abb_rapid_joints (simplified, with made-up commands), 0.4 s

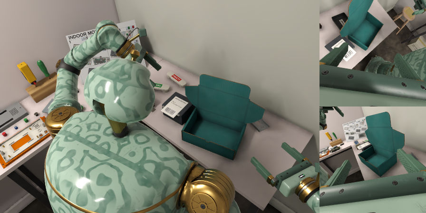R joints -28 38 56 129 -72 82 -80, 339 -347 222, 57 81 -13, 81 -58 -6, 110. L joints 95 48 -46 126 -100 97 -12, 401 93 346, 14 -67 -73, -92 -36 16, 110. Torso joints 254. Base. Camera -126 -300 891, 54 40 -74, 50 -86 -11
T_ROB_R: MoveAbsJ [-27.7,38.2,56.1,128.6,-72.1,81.6,-80.1], v10, fine, tool0;
T_ROB_R: g_MoveTo 110.0;
T_ROB_L: MoveAbsJ [95.1,48.1,-45.7,125.5,-100.2,96.7,-12.2], v10, fine, tool0;
T_ROB_L: g_MoveTo 110.0;
Set_torso [253.5];
Set_base [0.0,0.0,0.0];

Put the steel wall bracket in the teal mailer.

T_ROB_R: MoveAbsJ [-26.9,39.1,54.4,128.0,-72.8,80.4,-80.0], v20, fine, tool0;
T_ROB_R: g_MoveTo 97.0;
T_ROB_L: MoveAbsJ [95.4,48.1,-45.9,125.4,-100.1,96.7,-12.2], v10, fine, tool0;
Set_base [0.1,0.0,0.0];
